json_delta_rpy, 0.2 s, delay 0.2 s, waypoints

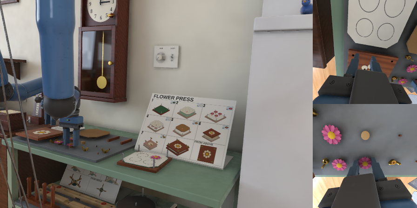R 384 43 775, 0 0 -100, 19 -98 0, 38. L 495 318 813, 0 0 -100, -1 -100 0, 35. Base. Camera -423 -821 1105, 87 47 -12, 48 -88 5

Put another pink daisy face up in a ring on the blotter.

{"right": {"position": {"x": 4.8, "y": -8.8, "z": 20.0}, "rotation": {"roll": 0.2, "pitch": 0.0, "yaw": 0.3}, "grip": 0.35}, "left": {"position": {"x": -0.1, "y": -0.7, "z": -0.2}, "rotation": {"roll": -0.4, "pitch": -0.1, "yaw": 0.3}}, "base": {"forward": -0.1, "left": 0.1, "turn_left": 0.0}}
